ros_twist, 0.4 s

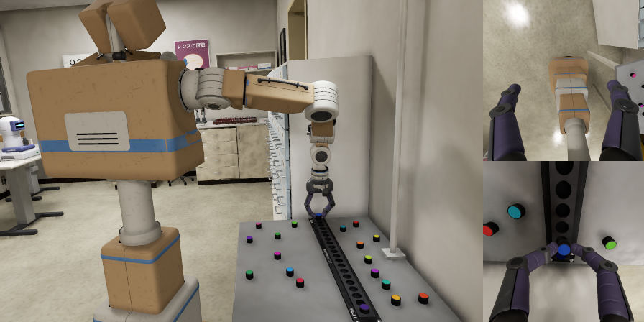R 330 -531 51, 13 4 -99, -26 97 0, 16, tips 0 -15 146, 0 17 146. L 408 48 330, 0 0 -100, 0 -100 0, 126, tips 0 75 146, 0 -74 147. Base. Camera -815 -608 523, 93 29 -22, 29 -96 -6

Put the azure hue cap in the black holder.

right_twist: {linear: {x: 0.004, y: -0.001, z: -0.023}, angular: {x: 0.02, y: -0.01, z: 0.00}}
right_gripper: {position: 0.001}
right_thumb: {thumb_x: 0.000, thumb_y: 0.000, thumb_z: 0.000}
right_index: {index_x: 0.000, index_y: 0.000, index_z: 0.000}
left_twist: {linear: {x: -0.001, y: 0.000, z: 0.000}, angular: {x: 0.00, y: 0.00, z: 0.00}}
left_gripper: {position: 0.126}
left_thumb: {thumb_x: 0.000, thumb_y: 0.000, thumb_z: 0.000}
left_index: {index_x: 0.000, index_y: 0.000, index_z: 0.000}
cmd_vel: {linear: {x: 0.000, y: 0.000}, angular: {z: 0.000}}
